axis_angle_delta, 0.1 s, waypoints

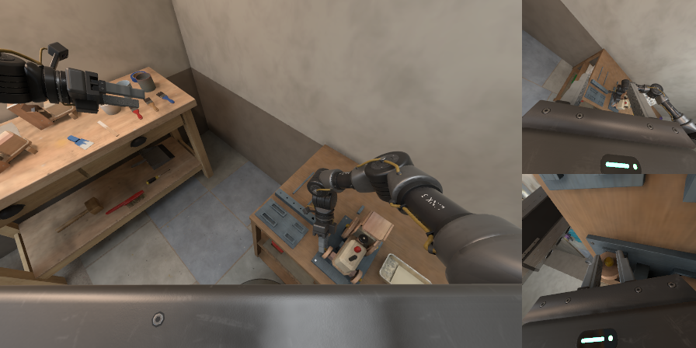R 323 -251 823, -66 -5 -75, 62 -61 -50, 26. L 557 316 1334, 44 -75 -50, -43 -66 61, 70. Base. Head 0 55. Camera 122 -1 1622, 57 0 -82, 0 -100 0

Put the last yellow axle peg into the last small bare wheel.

right position: 1.5 0.9 0.3; rotation: 0.48 -0.77 -0.42 0.8
left position: 0.0 0.1 0.0
base: 0.0 0.0 0.0
head: -0.7 -0.2
